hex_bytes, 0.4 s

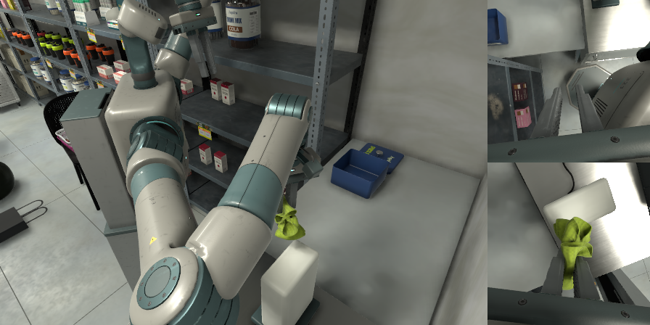R 66 500 472, -1 100 0, -96 -1 -27, 14. L -119 290 873, 20 97 -16, -63 0 -77, 25. Base. Camera 819, -3 59 81, 100 5 0

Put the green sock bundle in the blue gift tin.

8008047FF800800800F027FE8047FE800800800CEE9C1A7FB26
